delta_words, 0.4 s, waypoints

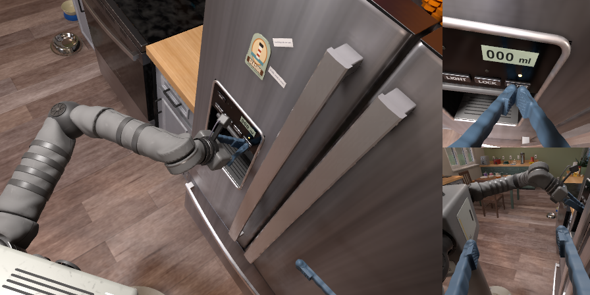R 213 678 75, -76 29 58, 58 -11 81, 124. L 165 794 479, 69 56 46, 56 0 -83, 0. Camera 1992, 11 86 51, 99 -13 0

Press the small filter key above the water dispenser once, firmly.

L right 5 away 4 tipaway 0 open 1
